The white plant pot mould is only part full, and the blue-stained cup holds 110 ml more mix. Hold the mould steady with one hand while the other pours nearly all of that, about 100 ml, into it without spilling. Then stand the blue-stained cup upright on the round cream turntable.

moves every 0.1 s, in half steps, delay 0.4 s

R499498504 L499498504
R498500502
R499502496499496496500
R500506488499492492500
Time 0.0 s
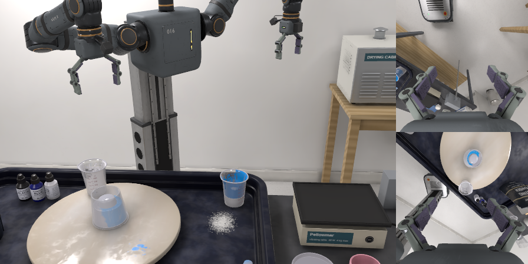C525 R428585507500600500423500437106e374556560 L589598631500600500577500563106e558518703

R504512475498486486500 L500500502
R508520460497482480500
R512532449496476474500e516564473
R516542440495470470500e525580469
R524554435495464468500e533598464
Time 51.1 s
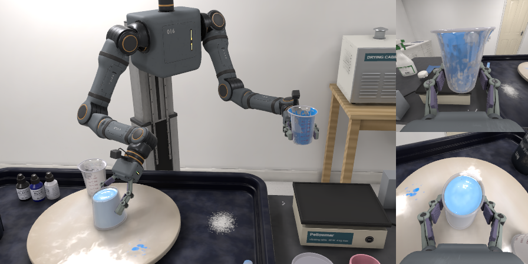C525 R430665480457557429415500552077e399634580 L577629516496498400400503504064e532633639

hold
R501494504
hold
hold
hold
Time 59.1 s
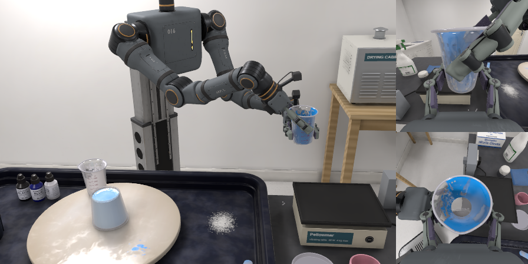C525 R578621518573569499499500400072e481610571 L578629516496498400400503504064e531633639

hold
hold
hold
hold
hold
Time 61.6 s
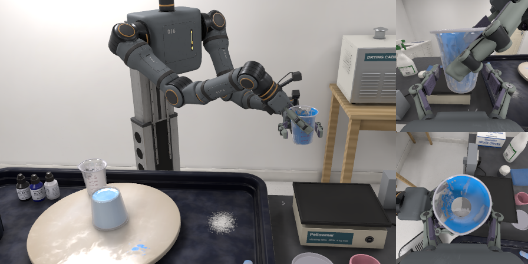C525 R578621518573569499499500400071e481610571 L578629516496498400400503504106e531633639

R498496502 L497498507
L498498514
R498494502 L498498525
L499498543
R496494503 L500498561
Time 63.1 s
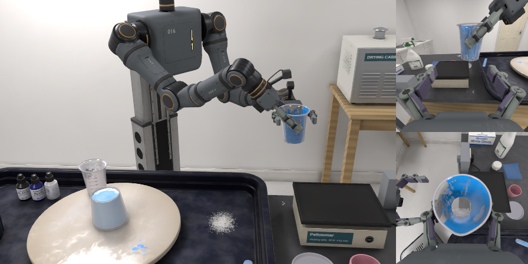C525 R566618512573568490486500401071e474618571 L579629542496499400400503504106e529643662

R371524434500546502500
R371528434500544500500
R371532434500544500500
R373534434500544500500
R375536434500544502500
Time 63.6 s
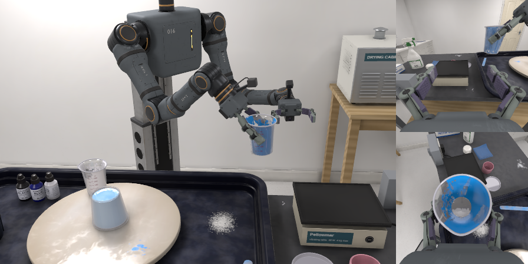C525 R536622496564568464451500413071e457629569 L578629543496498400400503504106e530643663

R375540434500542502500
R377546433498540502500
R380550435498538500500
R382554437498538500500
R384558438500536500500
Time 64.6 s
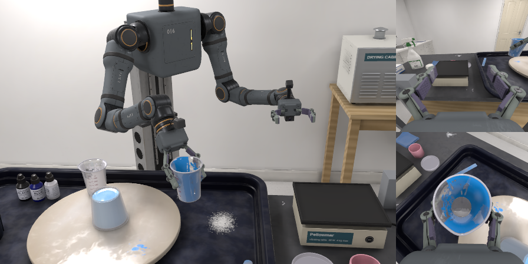C525 R483642467532569435410501456071e414629563 L578629543496498400400503504106e530643663

R446558483500518502500
R463548494500512502500
R476534500500508502500
R487522504500506500500
R493512507
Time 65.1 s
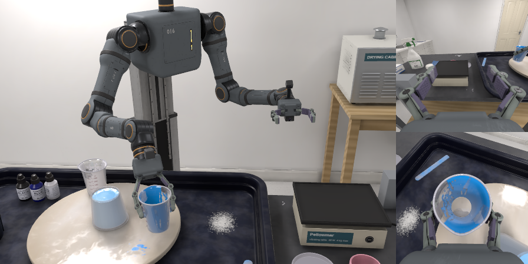C525 R465658458520568430403501474071e407628564 L578629543496498400400503504106e530643663

hold
R497504505500502500500
hold
hold
hold
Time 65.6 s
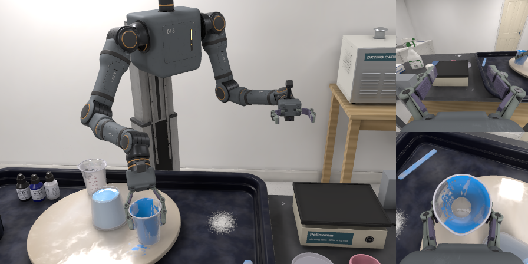C525 R461663458516568429402501478071e406628566 L578629544496498400400503504106e530643663

hold
hold
hold
hold
hold
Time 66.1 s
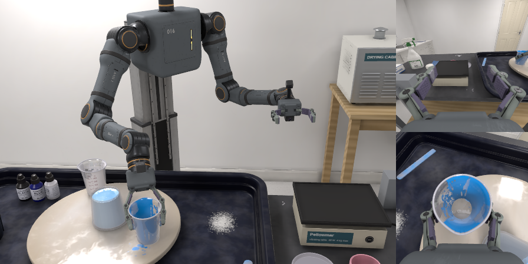C525 R461663458516568429402501479071e406629566 L578629543496498400400503504106e530643663

hold
hold
hold
R500498502500500500500
hold
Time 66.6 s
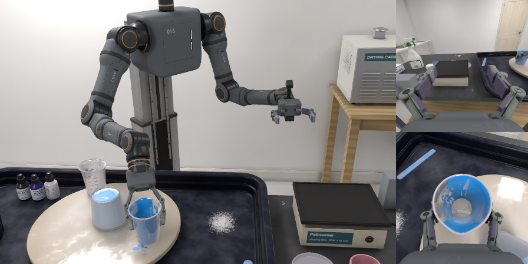C525 R461663458516568429402501479071e406629566 L578629543496498400400503504106e530643663

hold
hold
hold
hold
hold
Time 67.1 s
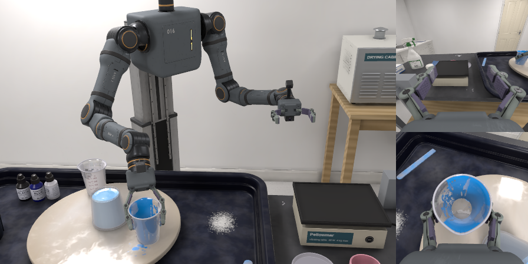C525 R461663458516568429402500479071e406629566 L578629543496498400400503504106e530643663

hold
R498498502500500500535
R499500504
hold
R501500504
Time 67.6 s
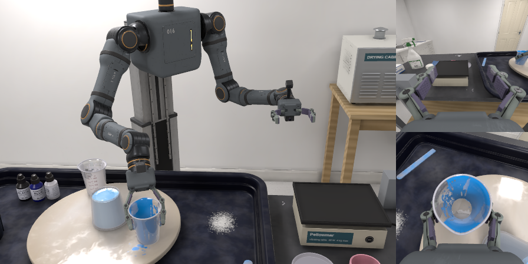C525 R461663458516568429402500479071e406629566 L578629543496498400400503504106e530643663

hold
hold
R501496504
hold
R499494504
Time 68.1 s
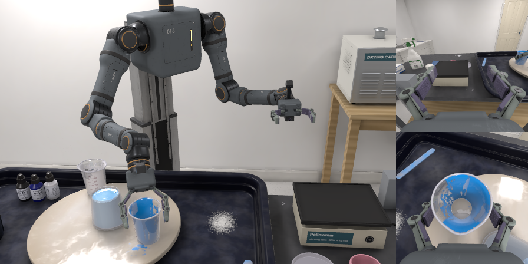C525 R461663458516568429402500479106e406629566 L578629543496498400400503504106e530643663

R497492509
R496486515
R496478525
R494468536
R490456548
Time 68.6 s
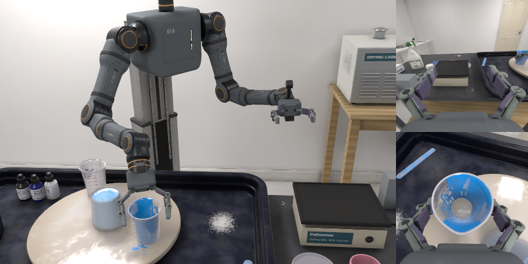C525 R461663458516568429402500479106e406629566 L578629543496498400400503504106e530643663

R487446557500500502500
R485436565
R483432570
R485434567
R486442561
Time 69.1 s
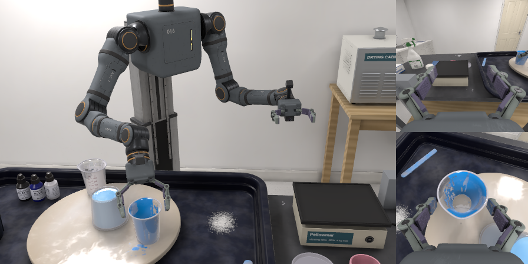C525 R460657464516568429402500479106e397625567 L578629543496498400400503504106e530643663

R490456546
R493468534
R497482519
hold
hold
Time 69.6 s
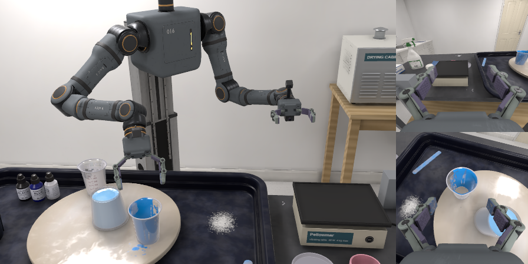C525 R457644478515568428402500479106e379606564 L578629543496498400400503504106e530643663

hold
hold
hold
hold
hold
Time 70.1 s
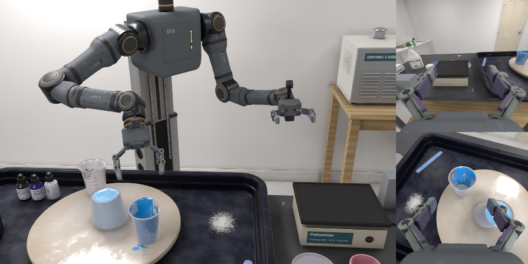C525 R456641481515569429402500479106e377600562 L578629543496498400400503504106e530643663

hold
hold
hold
hold
hold
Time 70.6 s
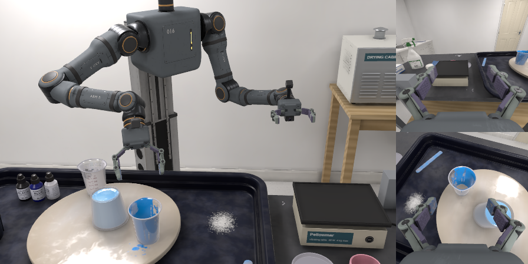C525 R456641481515569429402500479106e377600562 L578629543496498400400503504106e530643663

hold
hold
hold
hold
hold
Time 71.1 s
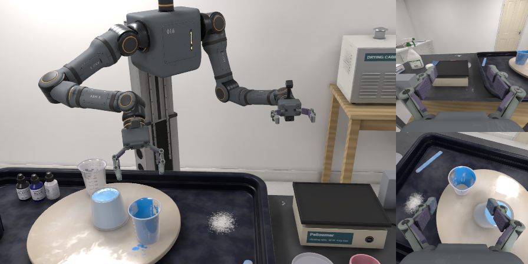C525 R456641481515569429402500479106e377600562 L578629543496498400400503504106e530643663

hold
hold
hold
hold
hold
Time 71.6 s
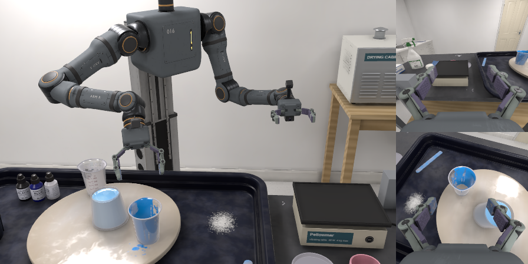C525 R456641481515569429402500479106e377600562 L578629543496498400400503504106e530643663

hold
hold
hold
hold
hold
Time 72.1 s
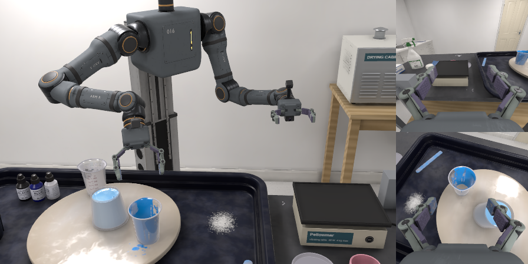C525 R456641481515569429402500479106e377600562 L578629543496498400400503504106e530643663

hold
hold
hold
hold
hold
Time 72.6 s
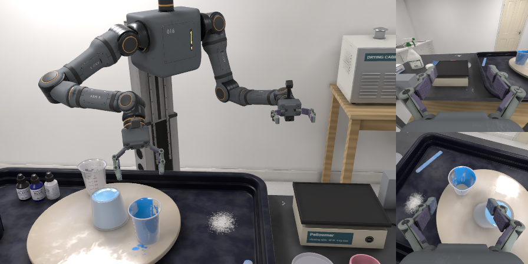C525 R456641481515569429402500479106e377600562 L578629543496498400400503504106e530643663

hold
hold
hold
hold
hold
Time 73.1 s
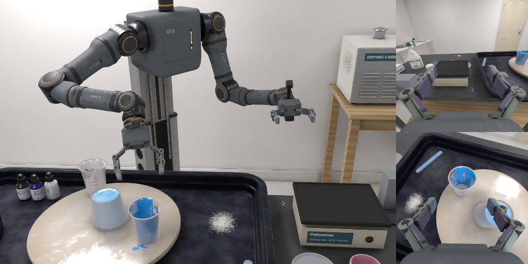C525 R456641481515569429402500479106e377600562 L578629543496498400400503504106e530643663

hold
hold
hold
hold
hold
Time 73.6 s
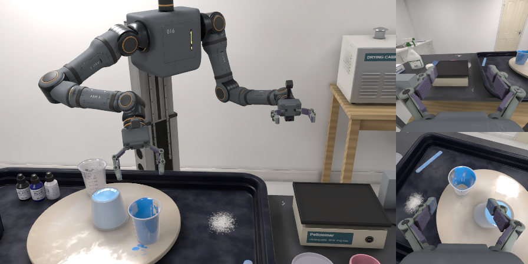C525 R456641481515569429402500479106e377600562 L578629543496498400400503504106e530643663

hold
hold
hold
hold
hold
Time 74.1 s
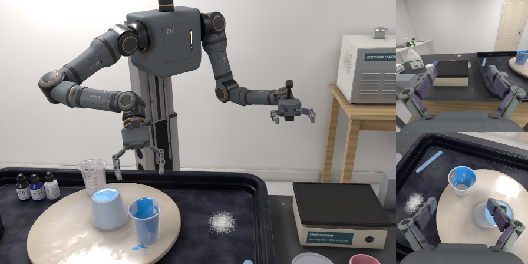C525 R456641481515569429402500479106e377600562 L578629543496498400400503504106e530643663

hold
hold
hold
hold
hold
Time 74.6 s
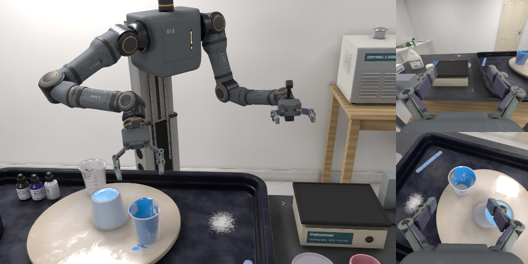C525 R456641481515569429402500479106e377600562 L578629543496498400400503504106e530643663

done
